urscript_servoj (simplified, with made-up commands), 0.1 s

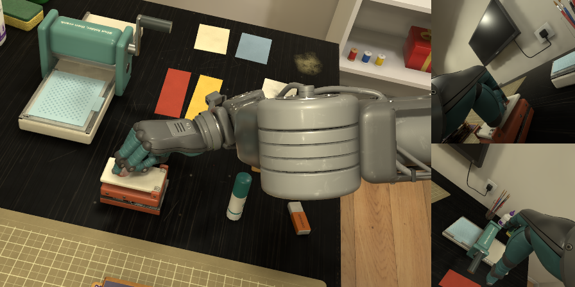R joints 78 35 -63 99 -128 88 -128, 614 -120 1041, 1 1 -100, 100 5 1, 96, tips 15 -12 123, 21 106 124, 4 106 125, -13 107 122. L joints 84 19 -127 98 -165 102 -46, 582 152 805, 53 33 -78, -66 -42 -63, 0, tips 21 -44 80, 16 -53 126, 6 -43 75, -10 -40 66. Torso joints 368. Camera 437 727 1469, 1 -72 -70, -98 -16 15
right: servoj([1.3570, 0.6159, -1.1060, 1.7290, -2.2310, 1.5394, -2.2310])
right: rq_move(0)
right: set_thumb([0.015, -0.012, 0.123])
right: set_index([0.021, 0.106, 0.124])
right: set_middle([0.004, 0.106, 0.125])
right: set_ring([-0.013, 0.107, 0.122])
left: servoj([1.4605, 0.3290, -2.2118, 1.7128, -2.8798, 1.7881, -0.7996])
left: rq_move(255)
left: set_thumb([0.021, -0.044, 0.080])
left: set_index([0.016, -0.053, 0.126])
left: set_middle([0.006, -0.043, 0.075])
left: set_ring([-0.010, -0.040, 0.066])
set_torso([0.368])

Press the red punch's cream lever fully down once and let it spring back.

right: servoj([1.3579, 0.6168, -1.1052, 1.7304, -2.2294, 1.5414, -2.2311])
left: servoj([1.4737, 0.3181, -2.2352, 1.7091, -2.8518, 1.7712, -0.7844])
left: set_thumb([0.022, -0.045, 0.080])
left: set_index([0.018, -0.047, 0.124])
